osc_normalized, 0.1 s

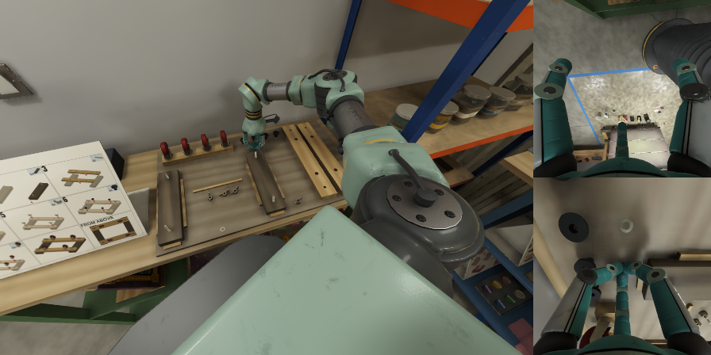R 562 -428 27, 0 0 -100, -59 81 0, 1, tips 0 -7 147, 7 5 147, -8 5 147. L 347 396 282, 0 0 -100, 0 -100 0, 142, tips 0 82 147, 71 -41 147, -71 -41 147. Base. Head -42 52. Camera 81 -50 597, 45 -42 -79, -68 -74 0

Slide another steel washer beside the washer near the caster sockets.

[-0.035, -0.026, 0.000, 0.000, 0.000, 0.000, 1.00, 0.000, 0.000, 0.000, 0.000, 0.000, 0.000, 0.000, 0.000, 0.000, 0.000, 0.000, 0.000, 0.000, 0.000, 0.000, -1.00, 0.000, 0.000, 0.000, 0.000, 0.000, 0.000, 0.000, 0.000, 0.000, 0.000, 0.000, 0.000, 0.000, 0.000]
